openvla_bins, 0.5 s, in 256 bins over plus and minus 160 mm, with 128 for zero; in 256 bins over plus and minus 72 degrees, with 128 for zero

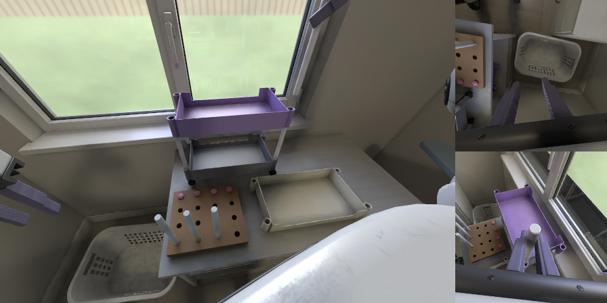R 211 -316 362, -66 33 68, 37 -65 67, 15. L -416 135 331, -2 66 75, -90 32 -30, 44. Base. Head -25 44. Camera 1372, 0 -72 -69

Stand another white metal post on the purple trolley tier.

128 151 151 128 128 128 0 128 128 128 128 128 128 87 128 128 128 128 128
